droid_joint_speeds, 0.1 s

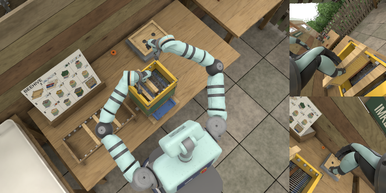R joints 104 61 -58 80 111 -101 66, 617 -203 463, 1 1 -100, 99 13 1, 34, tips 12 16 105, 18 62 105, 3 63 105. L joints 102 31 -60 76 -97 77 142, 514 -102 379, 1 -9 -100, -12 99 -9, 17, tips 13 -21 105, 18 -50 106, 4 -51 105. Torso joints 215. Base. Camera 33 233 1740, 28 -18 -94, -57 -82 -1

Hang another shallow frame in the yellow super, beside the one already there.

[0.00, 0.00, 0.00, 0.00, 0.00, 0.00, 0.00, 0.58, 0.000, 0.000, 0.000, 0.000, 0.000, 0.000, 0.000, 0.000, 0.000, -0.11, -0.01, 0.01, 0.05, -0.02, -0.11, 0.03, 0.97, 0.000, 0.000, 0.000, 0.000, 0.000, 0.000, 0.000, 0.000, 0.000, 0.000, 0.000, 0.000, 0.00]
